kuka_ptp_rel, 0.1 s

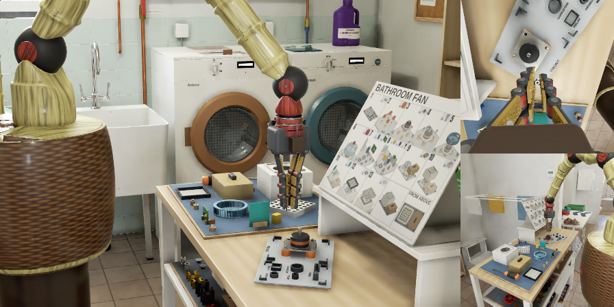R joints 55 34 32 74 1 39 49, 408 -526 130, 1 1 -100, -97 25 -1, 8. Torso joints 396. Base. Camera -640 -1631 616, 60 76 -24, 78 -62 0

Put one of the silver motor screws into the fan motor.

PTP_REL {A1 0.84, A2 2.88, A3 -1.29, A4 -3.01, A5 -0.07, A6 1.52, A7 -0.37}
GRIP(6.6)
